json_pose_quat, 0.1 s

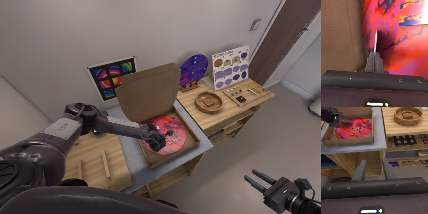R 368 -289 1002, 58 58 -57, 71 -71 0, 38. L 528 208 852, 63 42 -65, -54 -36 -76, 0. Base. Head 17 49. Camera 130 21 1580, 63 20 -75, 30 -95 0
{"right": {"position": [0.368, -0.289, 1.002], "rotation": [0.176, -0.820, -0.340, -0.426], "gripper": 0.038}, "left": {"position": [0.528, 0.208, 0.852], "rotation": [0.369, -0.800, 0.429, -0.198], "gripper": 0.000}, "base": [0.000, 0.000, 0.000], "head": [0.301, 0.851]}

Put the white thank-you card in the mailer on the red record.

{"left": {"position": [0.528, 0.208, 0.850], "rotation": [0.370, -0.799, 0.430, -0.199]}}
